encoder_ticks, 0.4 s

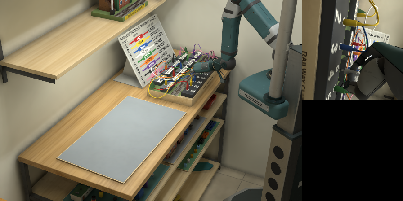R joints -14 44 138 -66 -62, 539 97 916, 71 -37 -60, 51 85 8, 1, tips 18 34 106, 19 55 108, 7 45 63. Torso joints 697. Base. Camera -1200 1541 2102, 71 -47 -52, -55 -84 0
1888,2548,3614,1294,1344,1,18,34,106,19,55,108,7,45,63,697,0,0,2048

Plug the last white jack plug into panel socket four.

1888,2564,3608,1284,1344,0,19,41,102,21,48,104,7,45,63,697,0,0,2048
